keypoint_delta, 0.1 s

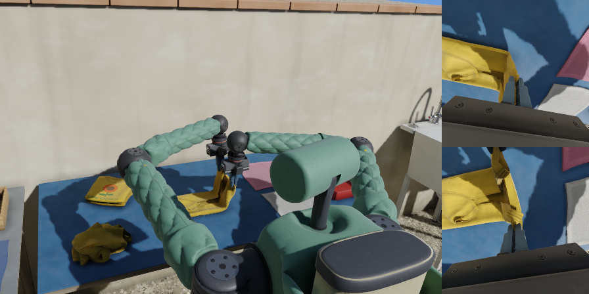R 96 796 1382, -1 99 14, 92 -5 40, 3. L 42 797 1515, 10 99 -10, 92 -5 39, 5. Base. Camera 1736, 2 41 91, 100 -5 0

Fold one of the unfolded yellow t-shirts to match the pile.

R466490486518500508509498504 L466490487508497503518499508 B500500500
